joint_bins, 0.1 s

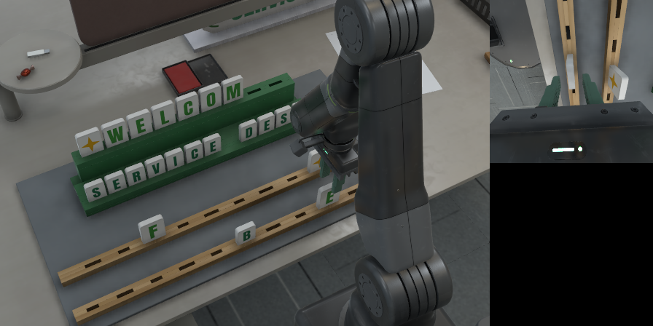R joints 3 32 116 0 32 -94, 388 -84 114, 0 0 -100, 100 2 0, 36. Torso joints 438. Base. Camera -278 451 1223, 56 -28 -78, -45 -89 0

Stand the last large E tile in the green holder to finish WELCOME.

128 135 129 128 120 128 83 128 128 128 128
